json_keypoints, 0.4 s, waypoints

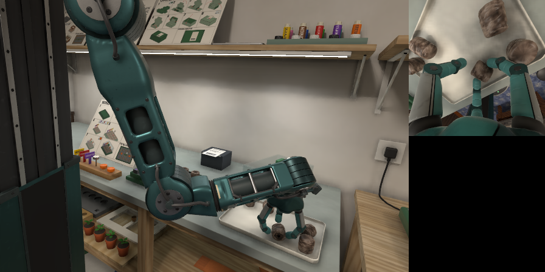R 460 207 31, 3 23 -97, -15 -96 -24, 46, tips 0 -31 152, 27 16 153, -27 16 153. Base. Camera 289 -395 421, -9 97 -24, 99 12 7
{"arm": {"points": [455.8, 178.7, 148.0, 464.9, 238.4, 39.1, 454.9, 174.8, 23.5], "thumb": [0.0, -31.5, 152.4], "index": [27.0, 15.6, 152.7], "middle": [-27.4, 15.8, 152.6]}, "base": [0.0, 0.0, 0.000]}

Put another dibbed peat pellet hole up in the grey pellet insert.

{"arm": {"points": [446.9, 122.0, 128.5, 462.6, 223.0, 57.5, 454.8, 172.8, 15.2], "thumb": [0.0, -31.6, 152.3], "index": [27.1, 15.5, 152.6], "middle": [-27.1, 15.5, 152.7]}}
